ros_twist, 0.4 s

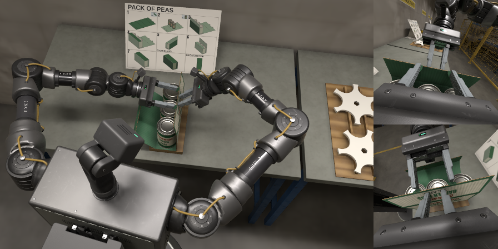R 541 -75 1071, -12 70 -71, 99 17 0, 27. L 535 -37 1083, 16 -97 -18, -99 -17 0, 73. Base. Camera -238 -262 2227, 50 10 -86, 27 -96 4

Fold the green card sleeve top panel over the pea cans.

right_twist: {linear: {x: 0.000, y: 0.000, z: 0.000}, angular: {x: 0.00, y: 0.00, z: 0.00}}
right_gripper: {position: 0.027}
left_twist: {linear: {x: 0.003, y: -0.020, z: -0.013}, angular: {x: -0.28, y: -0.06, z: 0.00}}
left_gripper: {position: 0.073}
cmd_vel: {linear: {x: 0.000, y: 0.000}, angular: {z: 0.000}}
